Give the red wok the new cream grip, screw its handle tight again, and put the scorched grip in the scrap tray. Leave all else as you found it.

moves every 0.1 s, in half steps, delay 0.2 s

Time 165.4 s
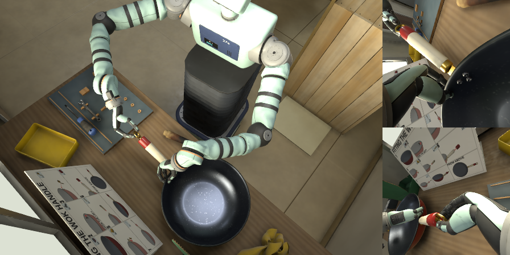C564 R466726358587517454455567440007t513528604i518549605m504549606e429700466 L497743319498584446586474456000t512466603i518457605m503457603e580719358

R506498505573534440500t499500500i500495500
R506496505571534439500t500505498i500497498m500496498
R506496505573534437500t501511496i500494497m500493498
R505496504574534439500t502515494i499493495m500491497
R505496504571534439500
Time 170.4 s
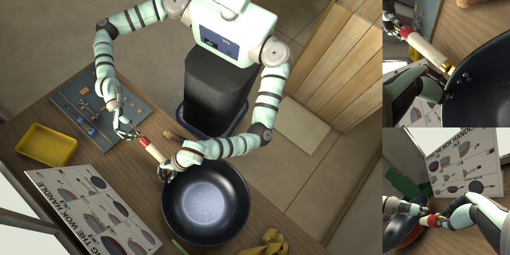C564 R467726358587528461454523414002t512532605i518544606m503550606e430710469 L497743319498584446586474456000t512466603i518457605m503457603e580719358

R502496503503502498500
R502498503518508487500t503517493
R502496503531514474500t503516493i498492496
R502498503538516467500
R502498503539518465500e501470484
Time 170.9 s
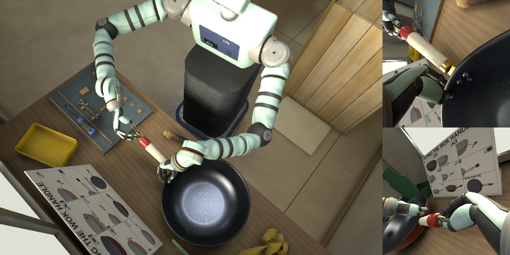C564 R467726358587526459452534419000t512534603i519541603m504551606e429707469 L497743319498584446586474456000t512466603i518457605m503457603e580719358

R502498503540518467500
R502498503540516467500m499488495
R502498503539516465500
R504498505536516468500t507516493m499487494
R504498505523510480500
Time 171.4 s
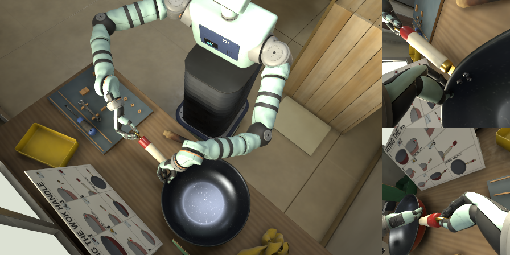C564 R466726357586515451457574447000t510534603i517540603m504553607e429700465 L497743319498584446586474456000t512466603i518457605m503457603e580719358

hold
hold
R502494503485492514500
R504494505472486526500t506513495i500496498m500491496
R504494505479490518500t502504499i500498499m500497499
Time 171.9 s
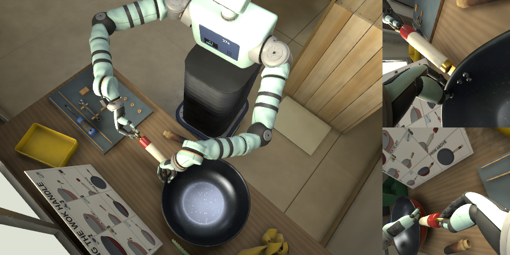C564 R467726358585513449461581456000t510533603i517539603m503552606e429699465 L497743319498584446586474456000t512466603i518457605m503457603e581719358

Rt499499500i500500499m500501500
R502496503498498501500t499498500i500501499m500502500
Rt499497500i500501500m500503500
Rt500497500i500502500m500503500
Rt500496500i500504500m500505500
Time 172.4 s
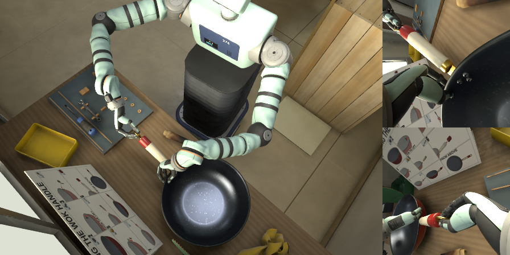C564 R467726358586516451456573447003t510532603i517541602m503554606e429700466 L497743319498584446586474456000t512466603i518457605m503456603e581719358

Ri500503500
Rt501497500i500505501m500501500
Rt502497501i500506502m501497500
Ri501507502m501496499
Rt502498501
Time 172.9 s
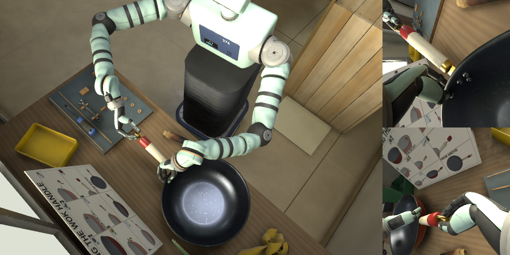C564 R467726358586516451457573447011t510528603i517546603m503558606e429700466 L497743319498584446586474456000t512466603i518457605m503457603e580719358

Ri501504501m500498499
hold
hold
R496492508476488521500
R490488513455480537500
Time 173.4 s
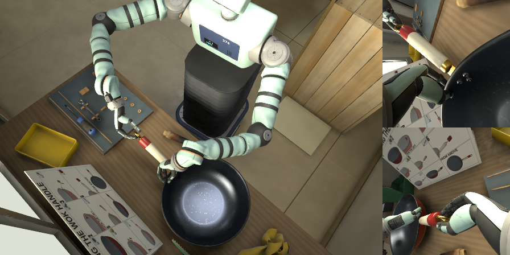C564 R467726358586516451457573447016t512525605i518553605m504554605e429700466 L497743319498584446586474456000t512466603i518457605m503457603e580719358

R482486519466484528500
R477484522484492515500
R486488515
hold
hold
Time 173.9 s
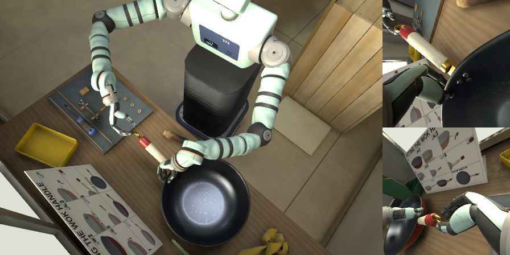C564 R462724362587522457451548427016t512525605i518553605m503554605e427703473 L497743319498584446586474456000t512466603i518457605m503457603e581719358

hold
Lt504476488i498514493m501511493
Lt500499500i500501500m500501500
Lt500501500i500499500m500499500
Lt500501500i499499500m500499500
Lt500501499i499498499m500498499
Lt500502499i500498499m500498499
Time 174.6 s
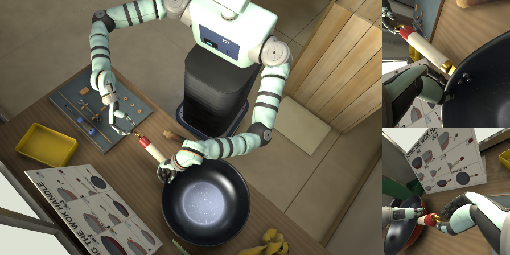C564 R462724362587522457452548427016t512525605i518553605m503554605e427703473 L497743319498584446586474456001t512468604i518455605m503454604e580719358

Lt500509500i500490500m500490500
Lt500511501i500487500m500486501
Lt500508501i500490501
Lm500496502
Lm500501501
